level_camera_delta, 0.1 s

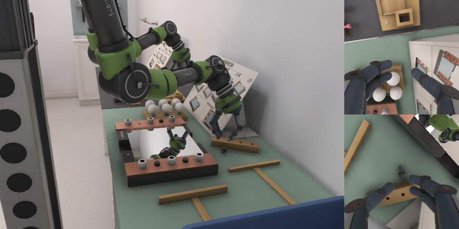R 200 432 910, 2 100 3, -88 0 48, 26, tips 0 -22 145, 12 21 147, -12 21 147. L 49 353 1360, 0 100 0, 100 0 4, 33, tips 0 25 145, 12 -24 147, -12 -24 146. Base. Camera 505, 1 37 93, 100 -3 0

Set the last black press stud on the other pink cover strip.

R506508496495497502501t500500500i500500500m500500500 L500500500500500500499t500500500i500499500m500500500 B500500500
